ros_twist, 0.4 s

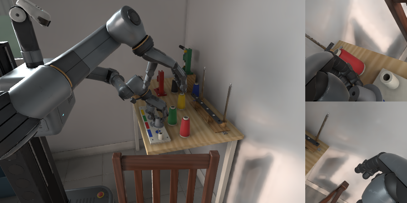R 514 -208 385, 0 1 -100, 100 0 0, 96, tips 17 -13 122, 29 106 123, 6 107 125, -18 107 121. L 538 41 93, 5 6 -100, -95 30 -3, 22, tips 16 -24 124, 25 -64 125, 6 -61 124, -14 -43 56. Base. Camera 411 -766 628, 11 88 -47, 99 -13 -2

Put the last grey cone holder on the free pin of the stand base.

right_twist: {linear: {x: 0.000, y: 0.000, z: 0.000}, angular: {x: 0.00, y: 0.00, z: 0.00}}
right_gripper: {position: 0.096}
right_thumb: {thumb_x: 0.000, thumb_y: 0.000, thumb_z: 0.000}
right_index: {index_x: 0.000, index_y: 0.000, index_z: 0.000}
right_middle: {middle_x: 0.000, middle_y: 0.000, middle_z: 0.000}
right_ring: {ring_x: 0.000, ring_y: 0.000, ring_z: 0.000}
left_twist: {linear: {x: 0.000, y: 0.000, z: -0.094}, angular: {x: 0.00, y: 0.00, z: 0.00}}
left_gripper: {position: 0.007}
left_thumb: {thumb_x: 0.000, thumb_y: 0.000, thumb_z: 0.000}
left_index: {index_x: 0.000, index_y: 0.000, index_z: 0.000}
left_middle: {middle_x: 0.000, middle_y: 0.000, middle_z: 0.000}
left_ring: {ring_x: 0.000, ring_y: 0.000, ring_z: 0.000}
cmd_vel: {linear: {x: 0.000, y: 0.000}, angular: {z: 0.000}}
